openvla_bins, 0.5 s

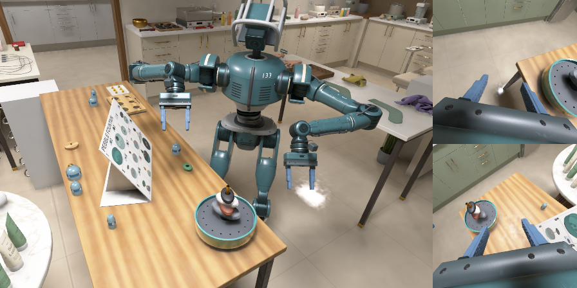R -143 -59 997, 3 99 -16, -99 1 -11, 70. L 305 153 1028, -3 99 -15, -100 -3 -3, 70. Base. Camera 820, 5 -84 -55

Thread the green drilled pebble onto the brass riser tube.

119 119 130 127 130 129 162 128 128 128 128 128 128 162 128 128 128
